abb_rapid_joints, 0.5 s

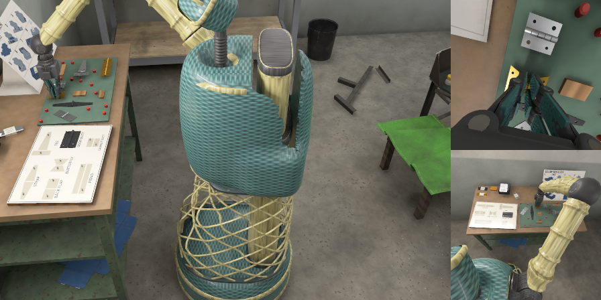R joints 136 19 12 96 -31 -46 100, 793 -284 41, 0 0 -100, -99 -15 0, 8. Torso joints 500. Base. Camera -41 1354 1208, 4 -74 -67, -100 -5 0
MoveAbsJ [136.5,18.9,12.0,95.7,-31.0,-46.4,99.7], vmax, fine, tool0;
g_MoveTo 8.5;
Set_torso [500.3];
Set_base [0.0,0.0,0.0];

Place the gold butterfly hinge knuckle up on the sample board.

MoveAbsJ [139.9,17.0,18.1,100.2,-33.3,-48.3,93.2], vmax, fine, tool0;
g_MoveTo 5.3;
Set_torso [499.4];
